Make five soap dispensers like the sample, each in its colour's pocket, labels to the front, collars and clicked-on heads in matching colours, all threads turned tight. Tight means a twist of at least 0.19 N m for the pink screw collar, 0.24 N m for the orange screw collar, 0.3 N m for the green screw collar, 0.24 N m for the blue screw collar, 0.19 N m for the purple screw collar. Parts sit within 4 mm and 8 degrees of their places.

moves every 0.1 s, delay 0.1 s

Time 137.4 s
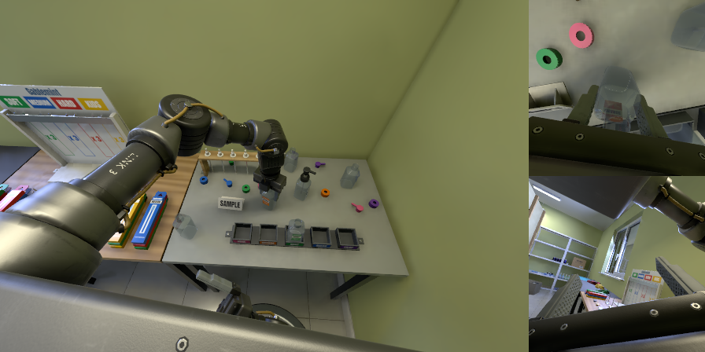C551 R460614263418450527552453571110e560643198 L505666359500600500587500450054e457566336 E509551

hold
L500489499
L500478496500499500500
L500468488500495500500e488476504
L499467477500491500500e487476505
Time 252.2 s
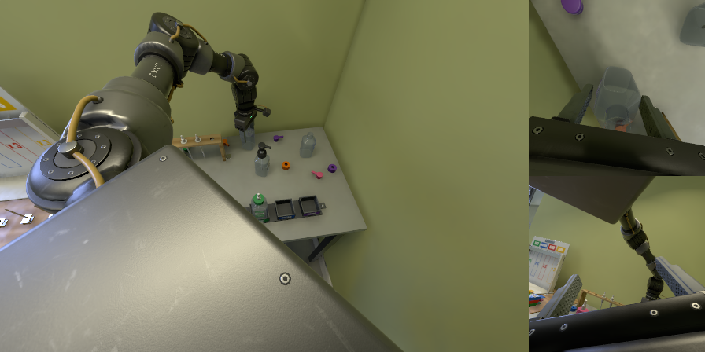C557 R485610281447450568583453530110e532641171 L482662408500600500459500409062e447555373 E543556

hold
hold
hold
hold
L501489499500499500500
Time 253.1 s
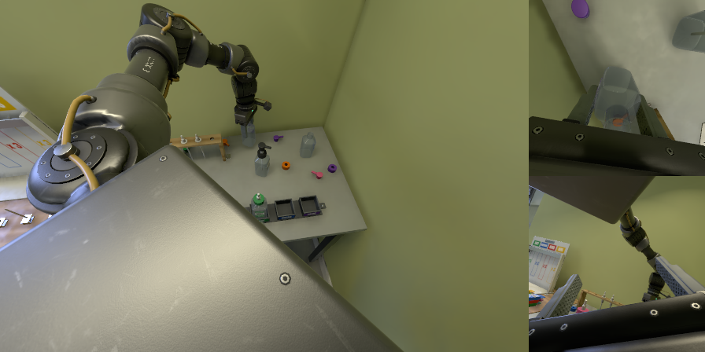C557 R485611281447450568583453530110e532641171 L483653408500600500464500407054e445551373 E543556

L525462483500470500500
L532468479500462500500
L535475474500456500500
L540481469500448500500
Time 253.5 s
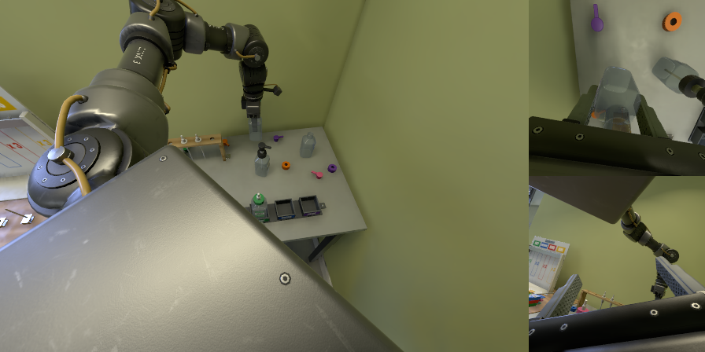C557 R485611281447450568583453530110e532641171 L493639401500600501504501400054e444545373 E543556

L543487464499442500500
L544493460499439500500
L543496458499437500500
L540498457500437500500e531506500
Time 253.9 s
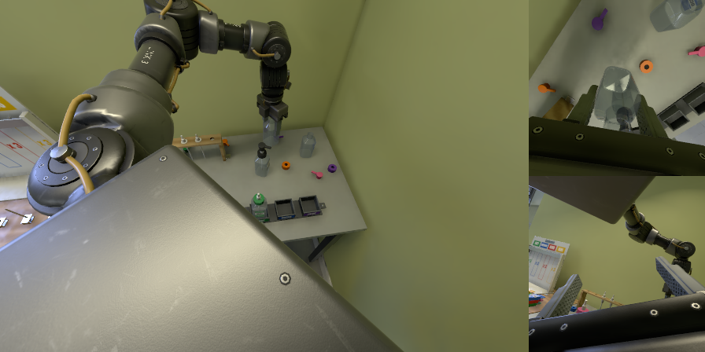C557 R485610281447450568583453530110e532641171 L509634388500600500570500429054e452546373 E543556

L538499456500438500500e533503499
L535499455499439500500e535497497
L533499454499440500500e536493496
L531499453499439500500e536491495
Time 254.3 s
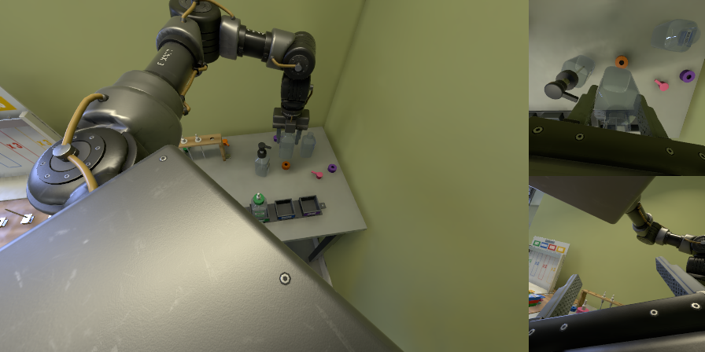C557 R485611281447450568583453530110e532642171 L523634371500600500600500500054e464547373 E543556

L529500451500439500500e536496494
L527499451500439500500e537495492
L526499448500438500500e539498490
L524501447500439500500e542499487
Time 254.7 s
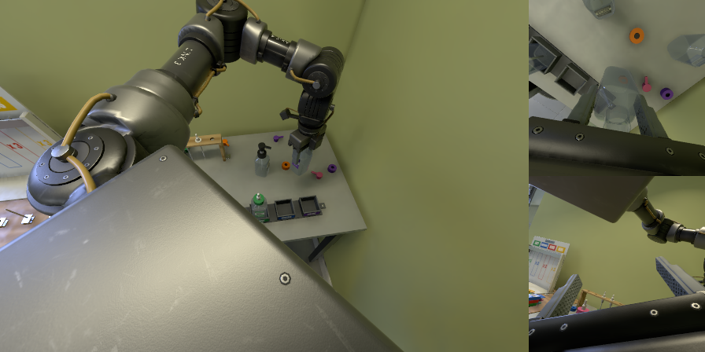C557 R485611281447450568583453530110e532641171 L533634353500600500571500571054e478545371 E543556

L521508448499443500500e543495484
L517515454499449500500e541496483
L512525463499459500500e533508486
L508531473500470500500
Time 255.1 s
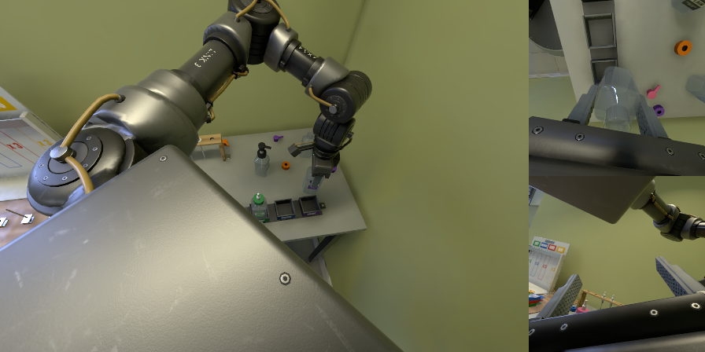C557 R485611281447450568583453529110e532641171 L541638335500600500508500600054e494543366 E543556

L504533484500482500500
L502527493500491500500
L501515498
hold
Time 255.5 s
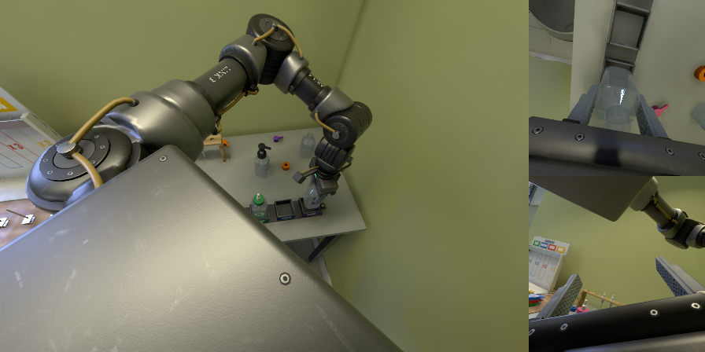C557 R485611281447450568583453530110e532641171 L543650329499600500485500599054e501552362 E543556

hold
hold
hold
L500507500
L499515500
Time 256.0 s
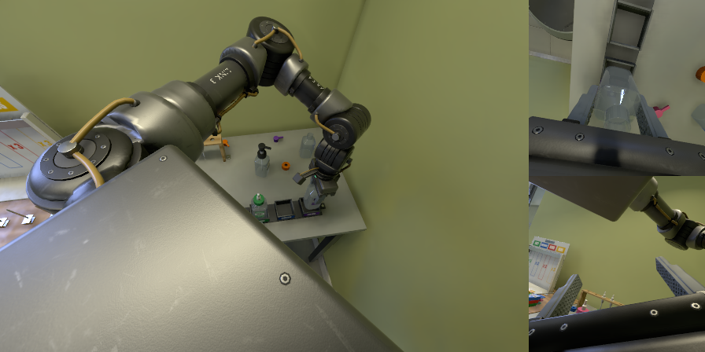C557 R485611281447450568583453530110e532641171 L543650329500600500485500599054e501554362 E543556

L499522499
L500523500
L500521500
L500516500
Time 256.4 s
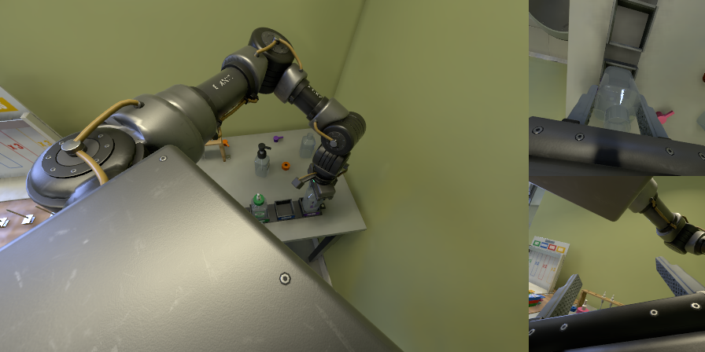C557 R485611281447450568583453530110e532641171 L543657329500600500485500599054e501559362 E543556

L500509500500500499500
hold
hold
hold
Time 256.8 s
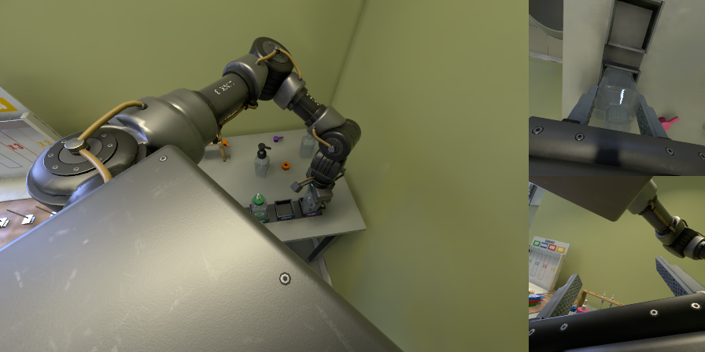C557 R485611281447450568583453530110e532641171 L543661329500600500485500599054e501562362 E543556

L500500500500500500518
hold
hold
hold
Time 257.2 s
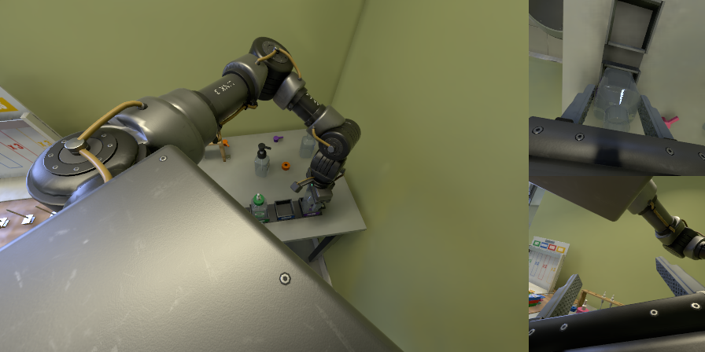C557 R485611281447450568583453530110e532641171 L543661329500600500485500599070e501562362 E543556

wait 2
L500490500
L500479500
L500461500e500469503
L500451501500500501500
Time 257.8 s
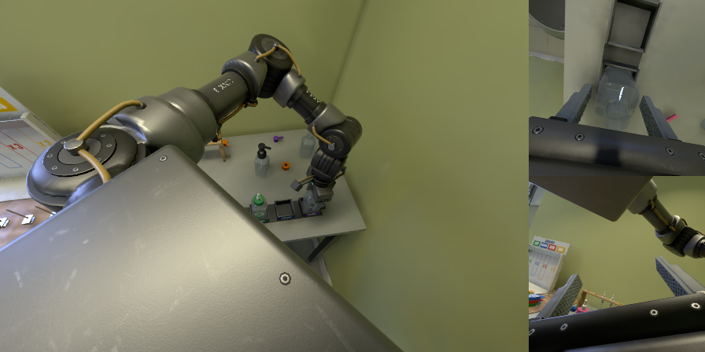C557 R485611281447450568583453530110e532642171 L543656329500600500485500599072e500557362 E543556

L500448506
L501455512500501501506
L501467524500502500500e488465503
L503476536500503500500e485468504
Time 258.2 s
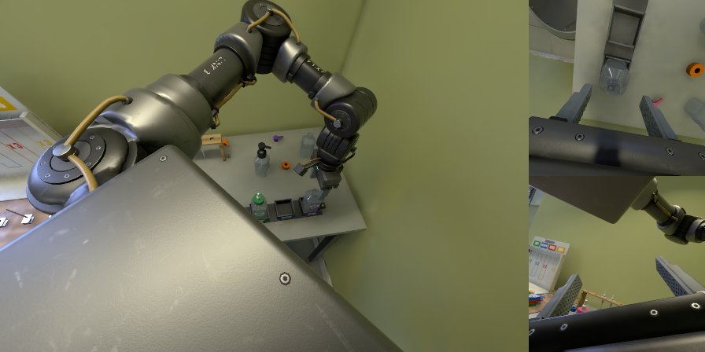C557 R485611281447450568583453530110e532641171 L543639331500600500486500599072e498546364 E543556

L504488550500503500500e482480506
L505497559499504500500e482493507
L505507568500504500500
L505512572500505500500
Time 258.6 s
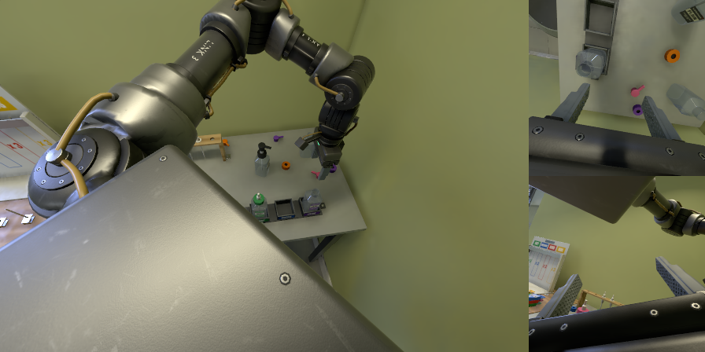C557 R485611281447450568583453529110e532641171 L544633348500600500490500599078e493537366 E543556

L505516573500505500500
L505516572501505500500
L505517570501505500500
L505515566501505500500
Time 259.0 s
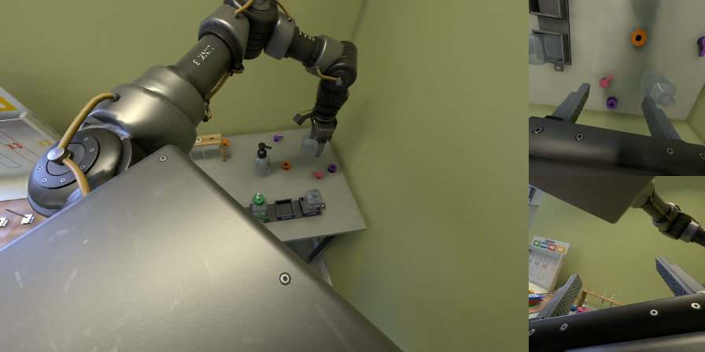C557 R485611281447450568583453530110e532641171 L546638375500600499496501600078e492541366 E543556

L505512552
L504509536501502500500
L502505517
L501502506
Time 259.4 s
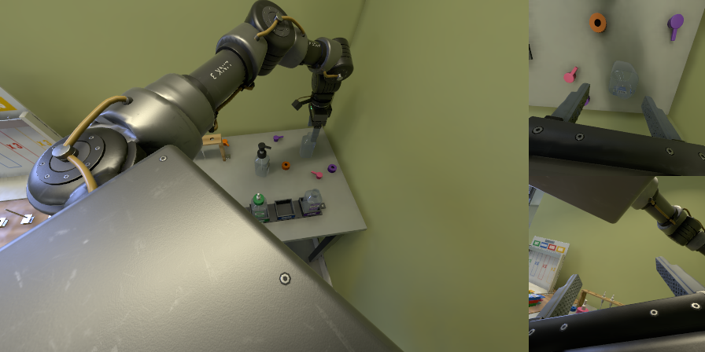C557 R485611281447450569583453530110e532641171 L547643395499600499501501600078e501548362 E543556

hold
hold
hold
L500511500500499500500
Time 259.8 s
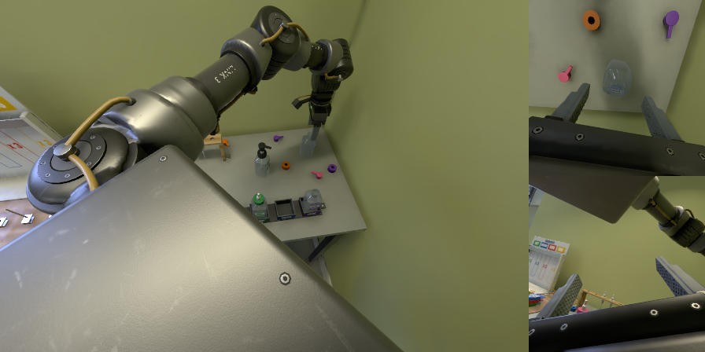C557 R485611281447450568583453530110e532641171 L548643397499600500501500600078e502550362 E543556

L499523500500498500500
L499538500500498500500
L500543501501498499500e507538493
L500537500e507535493
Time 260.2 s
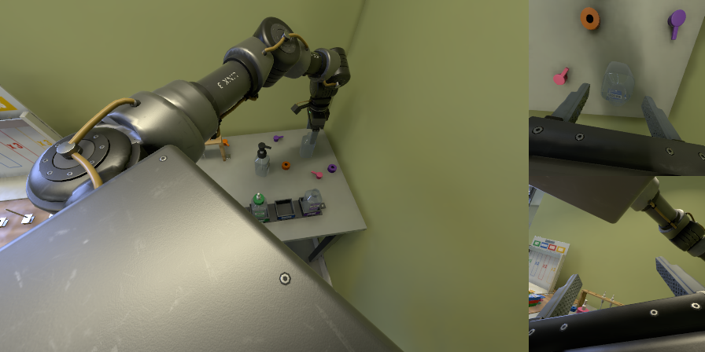C557 R485611281447450568583453529110e532641171 L547651397499600500500500600078e504555361 E543556

L500526500500499500473e507525492
L500512500500500500500e504511496
hold
hold
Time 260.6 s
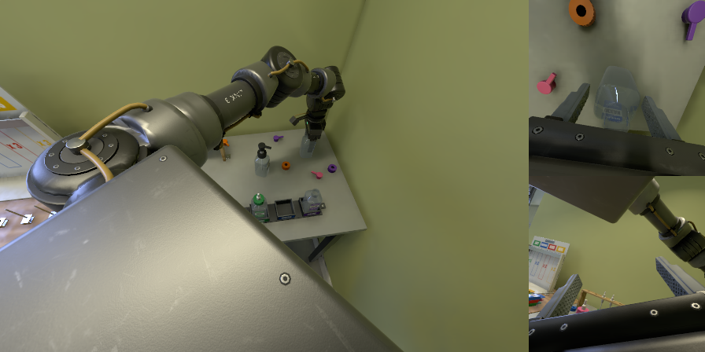C557 R485611281447450568583453530110e532641171 L547662397500600500499500600078e506565358 E543556

hold
hold
hold
hold
L499490499500501500500
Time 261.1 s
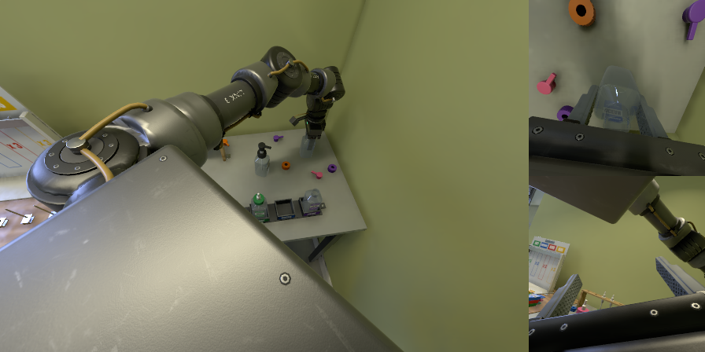C557 R485611281447450568583453530110e532641171 L547662397500600500499500600054e506565358 E543556

L498480496500503500500
L495469488500507500500
L491468477500512500500
L486471464500520500500
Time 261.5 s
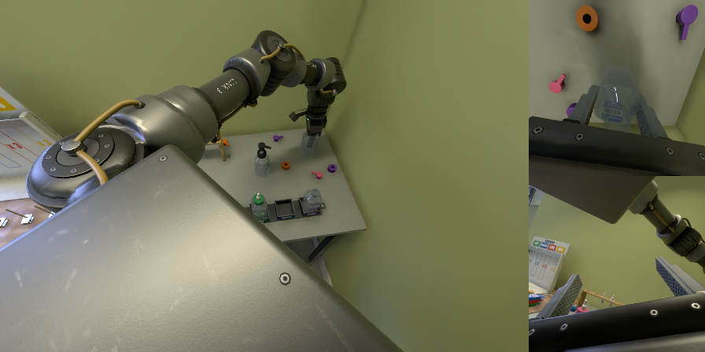C557 R485611281447450568583453530110e532641171 L546654394500600500504500600054e502559361 E543556

L481479453500527500500
L477489443500533500500e465478513
L474496436499537500500e472483509
L473501431499539501500e481487506
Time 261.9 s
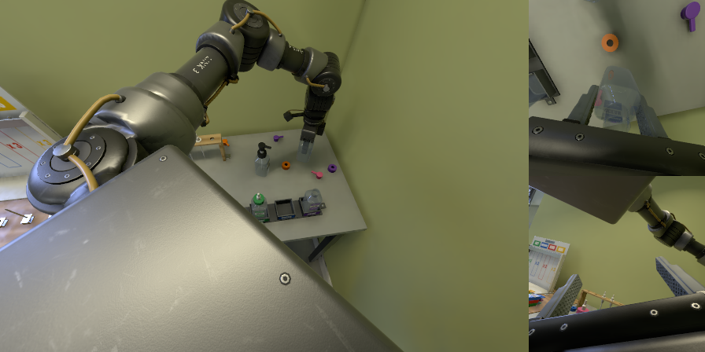C557 R485610281447450568583453530110e532641171 L540647377500600501539499592054e488548368 E543556

L473503429499540501500
L472504430499540501500
L472505431499540500500
L473504432499540500500e510500497
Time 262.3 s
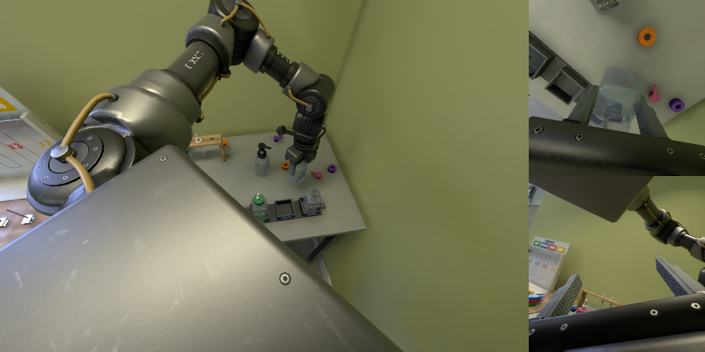C557 R485611281447450568583453530110e532641171 L529648351500600501579500561054e482546370 E543556

L474504435499537500500
L480502448500530501500
L486501463500520501500
L493501481500511501500
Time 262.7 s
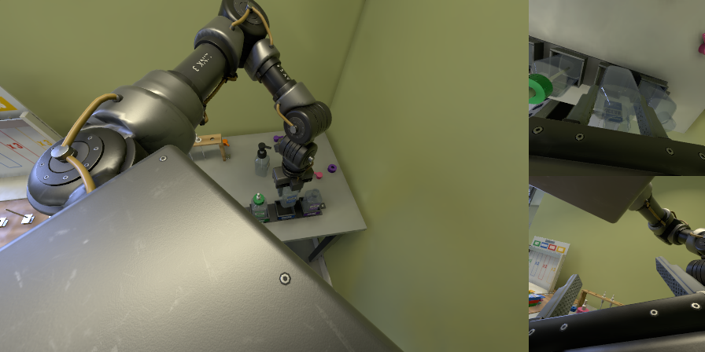C557 R485611281447450568583453530110e532641171 L521649329500600501598499521054e487546368 E543556

hold
hold
hold
hold
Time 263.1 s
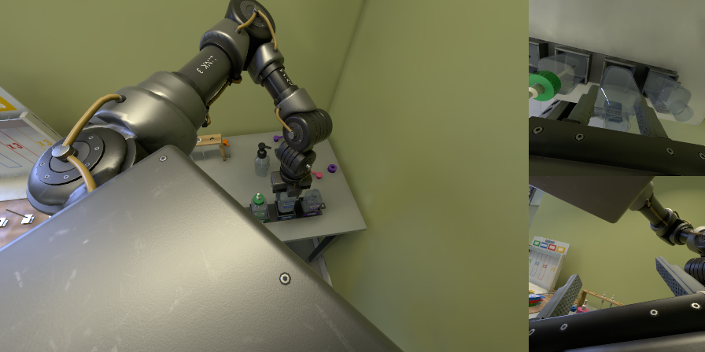C557 R485611281447450568583453530110e532641171 L519649325500600501599500514054e490547367 E543556

L501507499
L500515499
L500522500
L500524500
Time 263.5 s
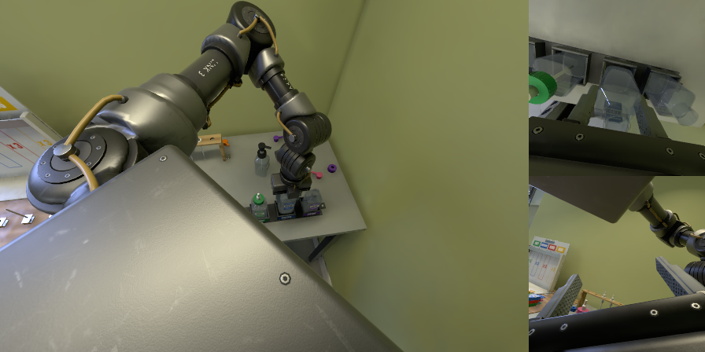C557 R485611281447450568583453530110e532641171 L519653325500600500599500514054e491549367 E543556

L500521500
L500516500
L500509500
L500504500
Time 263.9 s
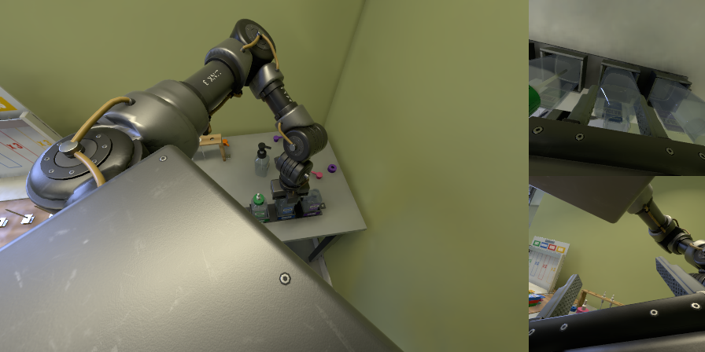C557 R485611281447450568583453530110e532641171 L519660325500600500599500514054e491556367 E543556

hold
hold
L500500500
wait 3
L500500500500500500519
hold
hold
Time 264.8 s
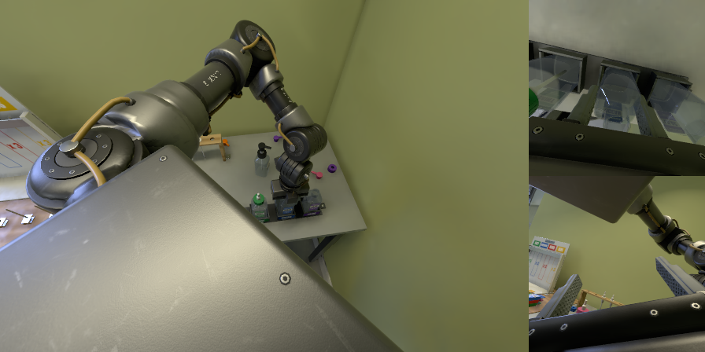C557 R485611281447450568583453530110e532641171 L519660325500600500599500514054e491557367 E543556

hold
hold
hold
hold
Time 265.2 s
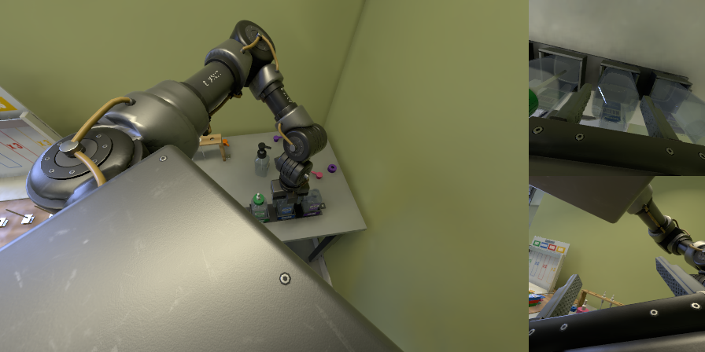C557 R485611281447450568583453530110e532641171 L519660325500600500599500514073e491557367 E543556

hold
hold
hold
L500490500
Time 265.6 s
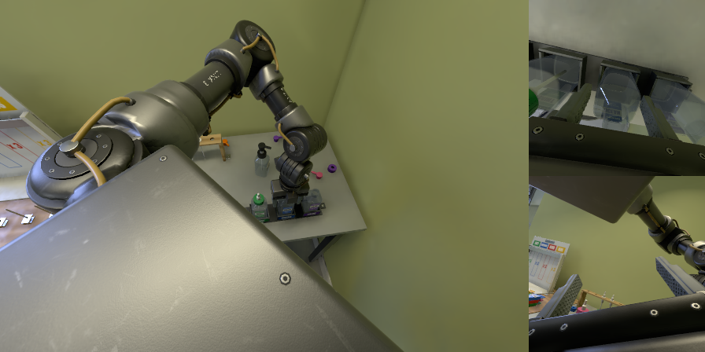C557 R485611281447450568583453530110e532641171 L519660325500600500599500514073e491557367 E543556

L500478500
L500459500
L500446501500499499482
L501444509e485450502
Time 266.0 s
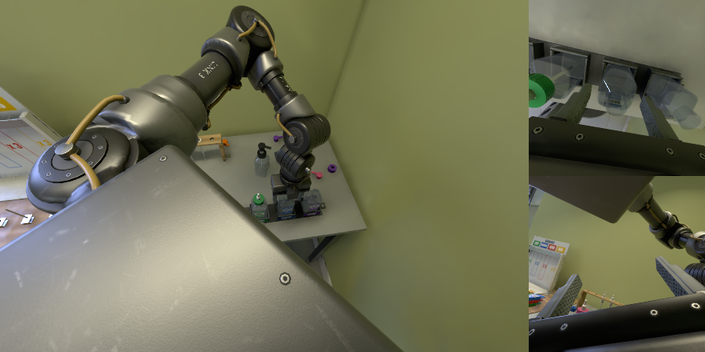C557 R485611281447450568583453530110e532641171 L519650325500600500599500514073e490551367 E543556

L501451518500499500500
L503462532499498501500
L504472545499497501500
L506483560499495500500
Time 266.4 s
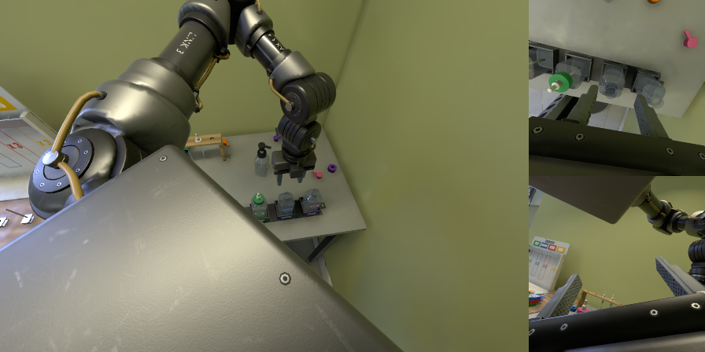C557 R485610281447450568583453529110e532641171 L520632334500600500599500516055e482534369 E543556

L506492569500495500500e470493505
L506502572500495500500
L506509570501495500500
L505519560501495500500
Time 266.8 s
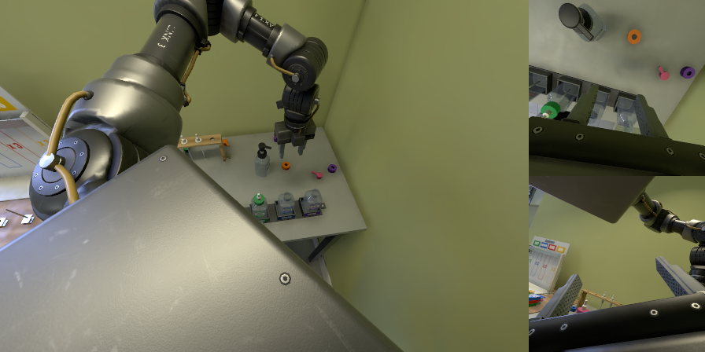C557 R485611281447450568583453529110e532641171 L522630359500600499597500523055e471531371 E543556

L504528550501496500500
L503540535
L502551522501499500500
L501563510501499500500e516540500
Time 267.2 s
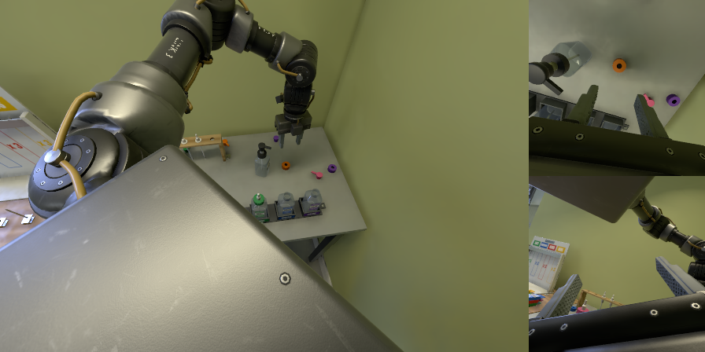C557 R485611281447450568583453530110e532641171 L524641376500600499596500527055e471539372 E543556

L501568503e515548499
L501558499e510546498
L500544498
L501522499
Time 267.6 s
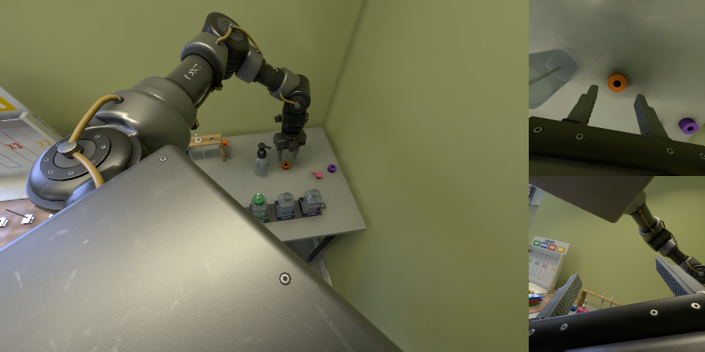C557 R485611281447450568583453530110e532641171 L524664378500600500596500528055e476555371 E543556

hold
hold
hold
hold
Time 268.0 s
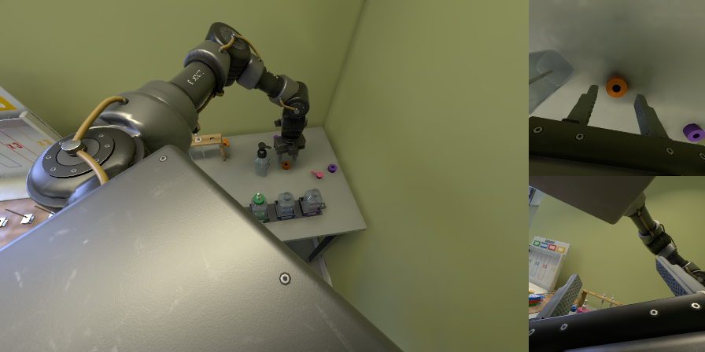C557 R485610281447450568583453529110e532641171 L524667378500600500596500528055e476559371 E543556

hold
hold
L499500499
hold
hold
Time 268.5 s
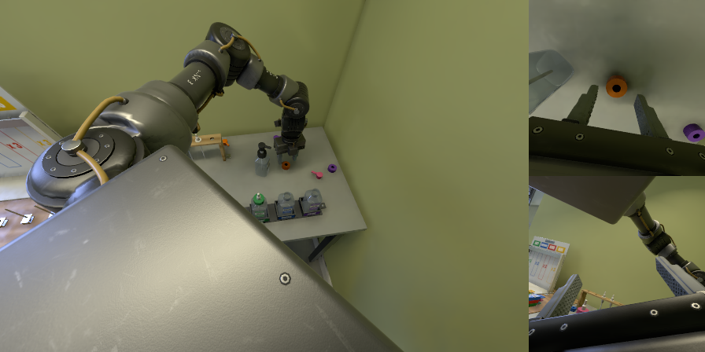C557 R485610281447450568583453530110e532641171 L524667378500600500596500528055e476559371 E543556

hold
L500512500
L500523500
L500527500
L501521501500500500476
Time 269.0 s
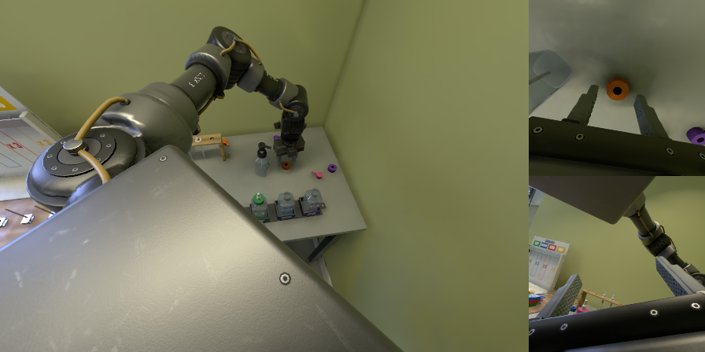C557 R485610281447450568583453529110e532641171 L524671378500600500596500528055e477562371 E543556

L500512500
L500505499
hold
hold
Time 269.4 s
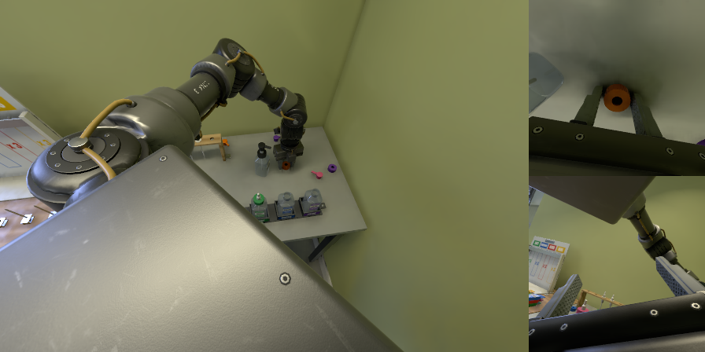C557 R485610281447450568583453530110e532641171 L524677378500600500596500528036e479566370 E543556

hold
hold
L500500500500500500496
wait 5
L500489500
L500476500
L500456499500499500500
